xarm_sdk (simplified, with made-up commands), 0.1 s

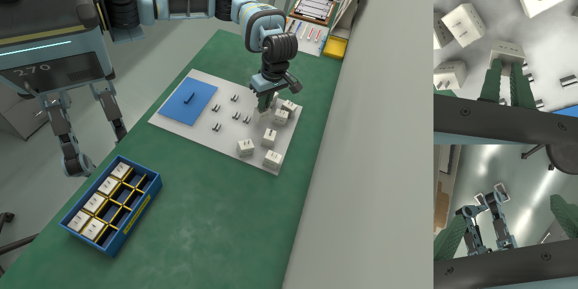R 280 -298 258, 0 0 -100, -26 -97 0, 110. L 454 570 95, 0 0 -100, 4 -100 0, 13. Base. Camera 908 152 682, -51 29 -81, 43 90 5
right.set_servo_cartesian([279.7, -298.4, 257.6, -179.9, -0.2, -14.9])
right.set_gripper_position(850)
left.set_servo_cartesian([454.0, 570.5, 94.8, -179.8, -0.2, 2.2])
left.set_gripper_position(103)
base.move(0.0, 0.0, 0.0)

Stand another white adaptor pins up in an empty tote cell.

right.set_servo_cartesian([279.7, -298.5, 257.5, -179.9, -0.2, -14.9])
left.set_servo_cartesian([455.3, 563.0, 140.6, -179.8, -0.2, 2.4])
left.set_gripper_position(2)
